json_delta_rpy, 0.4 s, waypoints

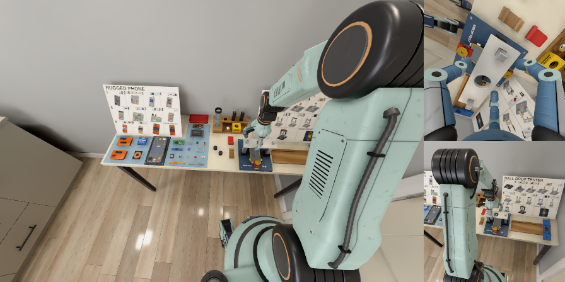R 416 -66 137, -1 0 -100, 99 -17 -1, 84, tips 0 -53 147, 42 25 146, -42 25 146. Base. Camera 42 202 744, 54 -6 -84, -11 -99 0

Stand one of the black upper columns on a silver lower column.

{"arm": {"position": {"x": 0.0, "y": 0.0, "z": 4.0}, "thumb": {"thumb_x": 0.0, "thumb_y": 2.7, "thumb_z": 0.0}, "index": {"index_x": 1.3, "index_y": 0.3, "index_z": -0.1}, "middle": {"middle_x": -0.9, "middle_y": 0.2, "middle_z": 0.0}}, "base": {"forward": 0.0, "left": 0.1, "turn_left": 0.0}}
